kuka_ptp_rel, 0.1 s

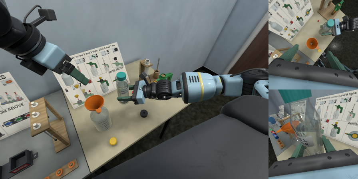R joints 81 58 -92 110 -122 0 8, 517 -129 942, 53 79 -31, 83 -56 1, 55. L joints 110 26 -67 104 88 -91 -156, 477 31 1151, 22 -32 -92, -81 -59 1, 98. Torso joints 467. Base. Head -24 47. Camera 146 -32 1385, 62 -28 -74, -41 -91 0

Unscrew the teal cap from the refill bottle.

R: PTP_REL {A1 -4.07, A2 1.51, A3 5.31, A4 4.81, A5 -0.54, A6 3.28, A7 0.39}
R: GRIP(45.6)
L: PTP_REL {A1 1.87, A2 -5.60, A3 -1.08, A4 -4.90, A5 1.75, A6 -2.56, A7 0.06}
L: GRIP(95.0)
